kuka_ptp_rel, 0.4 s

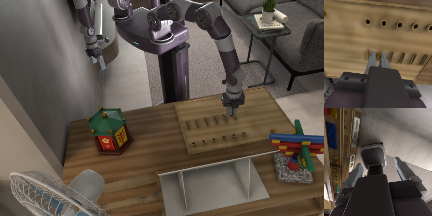R joints -13 19 41 115 1 5 12, 329 -117 170, 0 -1 -100, 0 -100 1, 94. L joints 94 60 15 79 0 26 -40, 35 652 94, -1 1 -100, 81 -58 -1, 15. Torso joints 776. Base. Camera 769 1152 996, -40 -60 -70, -77 63 -10

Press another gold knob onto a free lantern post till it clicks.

R: PTP_REL {A1 -0.03, A2 -0.09, A3 0.05, A4 0.07, A5 -0.04, A6 -0.06, A7 0.08}
L: PTP_REL {A1 -10.53, A2 -12.39, A3 4.73, A4 13.74, A5 -0.75, A6 -6.29, A7 -2.51}
L: GRIP(0.0)
